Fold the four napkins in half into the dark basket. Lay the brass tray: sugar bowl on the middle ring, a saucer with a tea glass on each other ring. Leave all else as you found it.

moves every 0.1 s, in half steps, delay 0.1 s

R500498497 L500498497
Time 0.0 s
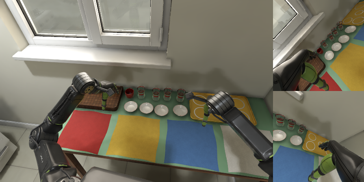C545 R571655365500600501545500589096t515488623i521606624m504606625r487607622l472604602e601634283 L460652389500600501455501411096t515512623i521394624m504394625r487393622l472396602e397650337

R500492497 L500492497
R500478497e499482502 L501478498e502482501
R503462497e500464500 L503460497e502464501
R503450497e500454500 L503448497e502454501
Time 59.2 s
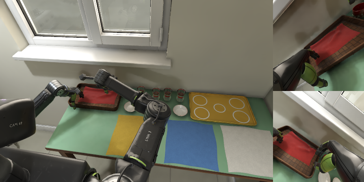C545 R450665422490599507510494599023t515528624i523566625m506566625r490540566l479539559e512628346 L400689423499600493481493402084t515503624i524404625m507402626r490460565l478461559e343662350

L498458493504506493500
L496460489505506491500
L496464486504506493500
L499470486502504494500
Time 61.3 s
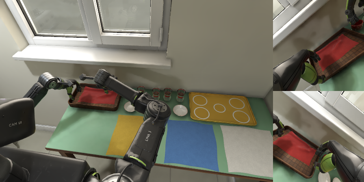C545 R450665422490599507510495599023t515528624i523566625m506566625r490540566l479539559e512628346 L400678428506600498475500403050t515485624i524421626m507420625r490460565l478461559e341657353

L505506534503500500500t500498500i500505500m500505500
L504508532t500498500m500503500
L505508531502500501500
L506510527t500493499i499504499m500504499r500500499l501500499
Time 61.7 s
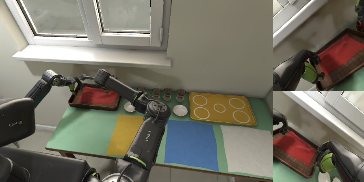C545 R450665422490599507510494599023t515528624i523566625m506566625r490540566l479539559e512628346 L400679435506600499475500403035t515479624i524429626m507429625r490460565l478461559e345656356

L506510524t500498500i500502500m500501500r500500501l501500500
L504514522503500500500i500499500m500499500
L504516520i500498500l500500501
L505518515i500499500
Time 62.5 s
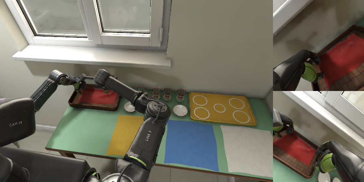C545 R450665422490599507510494599023t515528624i523566625m506566625r490540566l479539559e512628346 L402687445506600500474501403031t515476624i523430625m507430625r490460566l479461560e352656359

L501500498
hold
hold
L501502498
L501510498
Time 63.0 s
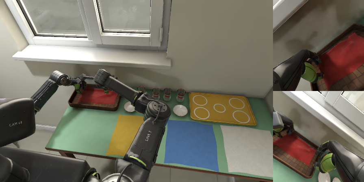C545 R450665422490599507510494599023t515528624i523566625m506566625r490540566l479539559e512628346 L402688446506600500474501403031t515476624i523430625m507430625r490460566l479461560e353656359

L501516496
L501518496
L500520497
L501520498
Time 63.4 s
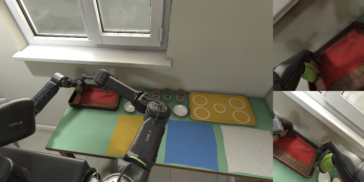C545 R450665422490599507510495599023t515528624i523566625m506566625r490540566l479539559e512628346 L402692446506600500474501403031t515476624i523430625m507430625r490460566l479461560e353657358

L501520498
L501518498
L500514497
L501512496
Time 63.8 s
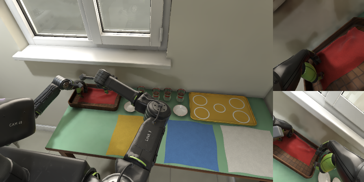C545 R450665422490599507510495599023t515528624i523566625m506566625r490540566l479539559e512628346 L402697446506600500474501403031t515476624i523430625m507430625r490460566l479461560e354659357

hold
hold
hold
L500508494
L499508489m499500501
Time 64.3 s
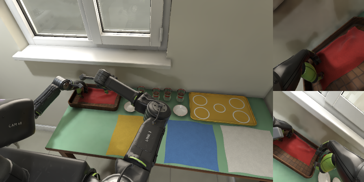C545 R450665422490599507510494599023t515528624i523566625m506566625r490540566l479539559e512628346 L402697446506600500474502403031t515476624i523430625m507430625r490460566l479461560e354659357

L498508485
L496508480t501502501
L494508479
L496508478t501503501
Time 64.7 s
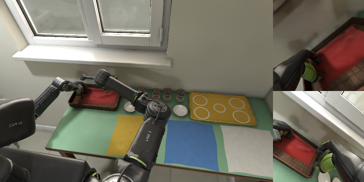C545 R450665422490599507510495599023t515528624i523566625m506566625r490540566l479539559e512628346 L402697444506600501474503403029t515474624i523430625m506430625r490460566l479461560e352660356

L496508478
L496508478t500504501m501500501
L496508478t500504500
L496508480t500504500
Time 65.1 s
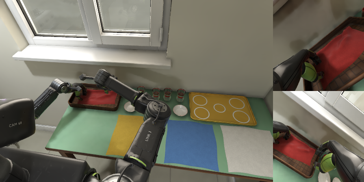C545 R450665422490599507510494599023t515528624i523566625m506566625r490540566l479539559e512628346 L401697440506600501474503403030t516475625i523430625m506430626r490460566l479461560e350662353

L497508482t500504500m500501500
L498508485
Lt499503500
Lt499502500
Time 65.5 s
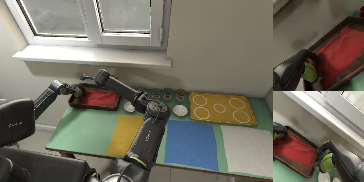C545 R450665422490599507510494599023t515528624i523566625m506566625r490540566l479539559e512628346 L401697438506600501474503403032t515477624i523430625m507430625r490460566l479461560e348663352

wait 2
L500498494
L500490494
L500478497t500500501
L501468498t500498500
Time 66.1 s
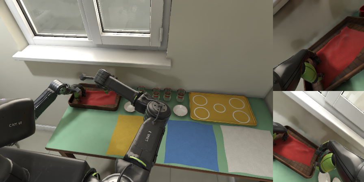C545 R450666422490599507510495599023t515528624i523566625m506566625r490540566l479539559e512628346 L400697437506600500474502403033t515479624i523430625m506430626r490460566l479461560e347662352

L501468498
L502470501
L502476504
L503484505
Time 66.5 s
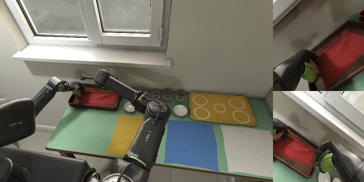C545 R450665422490599507510494599023t515528624i523566625m506566625r490540566l479539559e512628346 L400691437506600500475501403031t515477624i523430625m506430626r490460566l479461560e347660353

L504488511
L504490517
L506492524
L505494528
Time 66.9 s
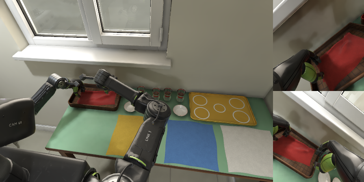C545 R450665422490599507510494599023t515528624i523566625m506566625r490540566l479539559e512628346 L401688440506600500474501403031t515477624i523430625m506430626r490460566l479461560e349659356

L506494529
L506494529
L506496524
L504496520
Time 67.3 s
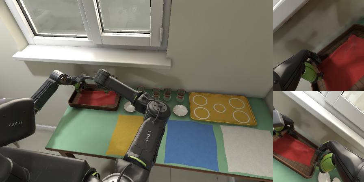C545 R450665422490599507510494599023t515528624i523566625m506566625r490540566l479539559e512628346 L402688447506600500474501403031t515477624i523430625m506430626r490460566l479461560e354655359

hold
hold
L500498497
hold
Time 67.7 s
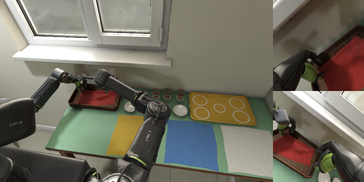C545 R450665422490599507510494599023t515528624i523566625m506566625r490540566l479539559e512628346 L402688450506600500474501403031t515477624i523430625m506430626r490460566l479461560e356654361

hold
L501504498
L502512501
L502518501
L502522501
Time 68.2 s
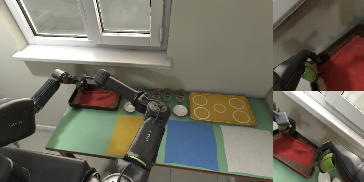C545 R450665422490599507510494599023t515528624i523566625m506566625r490540566l479539559e512628346 L402690451506600500474501403031t515477624i523430625m506430626r490460566l479461560e357654361

L502524501
L502522501
L500518500
L500514500
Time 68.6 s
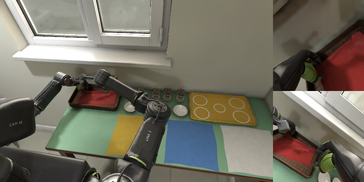C545 R450665422490599507510495599023t515528624i523566625m506566625r490540566l479539559e512628346 L403695451506600500474501403031t515477624i523430625m506430626r490460566l479461560e358656360

hold
L501500498
hold
hold
Lt500495500i500505500m500506500
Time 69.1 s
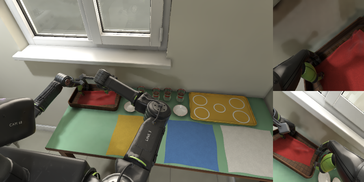C545 R450665422490599507510494599023t515528624i523566625m506566625r490540566l479539559e512628346 L402697452506600500474501403031t515477624i523430625m506430626r490460566l479461560e359656360

hold
Li500505500m500506500
Lt500496500i500505500m500506500
Lt500496500i500505500m500506500
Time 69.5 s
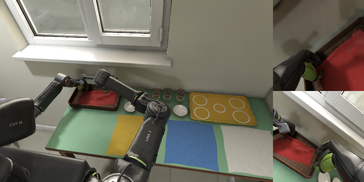C545 R450665422490599507510495599023t515528624i523566625m506566625r490540566l479539559e512628346 L402697452506600500474501403021t515472624i524436625m506437626r490460566l479461560e359656360

Lt500496500i500505500m500506499
Lt500496500i500505500m500506499
Lt500496500i500505500m500506500
Lt500495500i500506500m500505500
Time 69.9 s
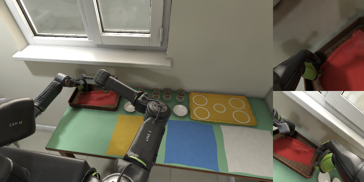C545 R450665422490599507510495599023t515528624i523566625m506566625r490540566l479539559e512628346 L402697452506600500474501403009t515467624i524442626m506444625r490460566l479461560e359656360

Lt500495500i500506500m500505500
Lt500495500i500506500m500506500
Lt500494500i500507499m500506500
Lt500494499i500506498
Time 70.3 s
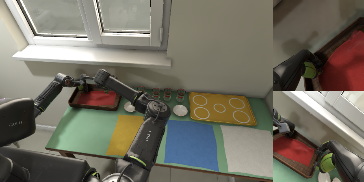C545 R450665422490599507510494599023t515528624i523566625m506566625r490540566l479539559e512628346 L402697452506600500474502403000t515463625i524448626m507450626r490460566l479461560e359656360

Lt500492499
Lt501485495i497507497m499508495r500500499l500500499
Lt502474489i495512495m498513492r500500497l500500497
Lt504466483i494516493m497518489l501500497
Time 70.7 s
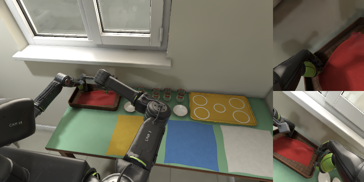C545 R450665422490599507510494599023t515528624i523566625m506566625r490540566l479539559e512628346 L402697452506600500474502403000t515462625i524450625m508450627r490460566l479461559e359656360

Lr500500497
Lr500500497l501499497
hold
Li494515493r500500497
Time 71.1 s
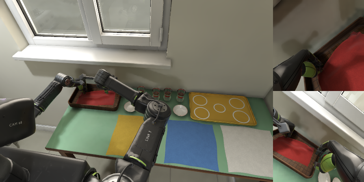C545 R450665422490599507510495599023t515528624i523566625m506566625r490540566l479539559e512628346 L402697452506600500474501403000t514461625i524452625m506451626r491460562l479460555e359656360

Lt505467484r499500497l500500498
Ll500500498
Lr500499497l500500498
L502498501r500499498l500499498
L502498504r500499498
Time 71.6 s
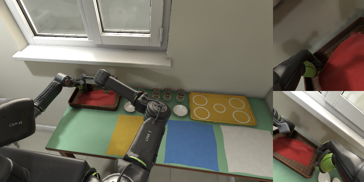C545 R450665422490599507510494599023t515528624i523566625m506566625r490540566l479539559e512628346 L402697452506600500474501403000t514461625i525453625m506451626r490460558l479460553e359656360

L505496507r500499499
L505496510l500499499
L505496510r500499499
L505494510r499499499
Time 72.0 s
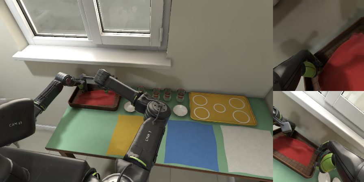C545 R450665422490599507510494599023t515528624i523566625m506566625r490540566l479539559e512628346 L403697454506600500474501403000t514461625i524453625m506451626r490458557l478459551e361655361

L504494511r499499499
L504494511
L505496507r500499500
L503496505
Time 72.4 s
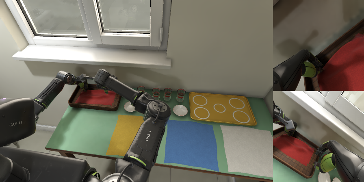C545 R450665422490599507510494599023t515528624i523566625m506566625r490540566l479539559e512628346 L404696457506600500474501403000t514461625i524453625m506451626r490457556l478458551e363652363

hold
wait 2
Lt504470486i495511495m499514491r500500501l500500501
L501496496t502485493i498501499m500501497r500501502l500500503
L500494494t501503499i500489501m500492498r500501505l501502507
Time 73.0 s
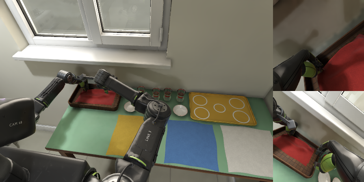C545 R450665422490599507510494599023t515528624i523566625m506566625r490540566l479539559e512628346 L404696458506600500474502403000t514461625i524453625m506451626r490457556l478458551e365652364

L500492494t501509499i501485501m501491498r500502505l501502504
L500494494t501511500i500484500m501486500l500501503
L500494494i500490500m501486501r500500502l500500502
Lt500503501i500497500m500488501r500500502
